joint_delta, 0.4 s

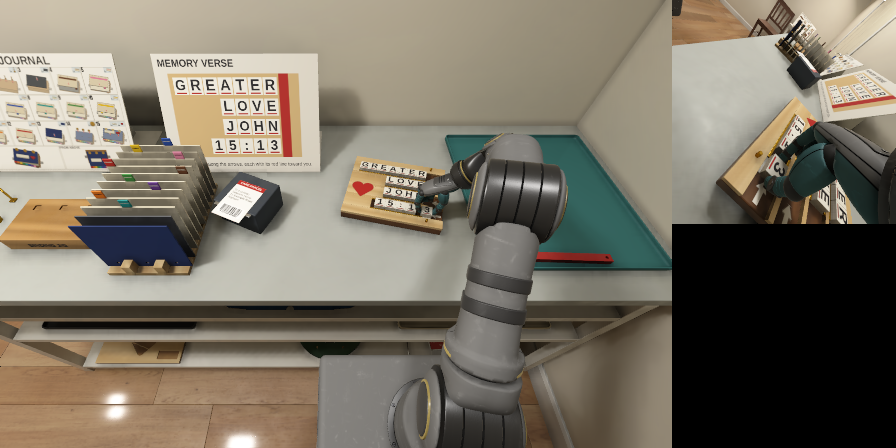R joints 10 41 -16 83 50 73 -121, 512 -65 38, 0 0 -100, 24 97 0, 12, tips 13 21 104, 13 54 105, 6 37 53. Torso joints 450. Base. Head 0 53. Camera 14 158 634, 61 0 -79, 0 -100 0

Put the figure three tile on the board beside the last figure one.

R497498502503501496503488t500503499i500497499m500500500 B500500500
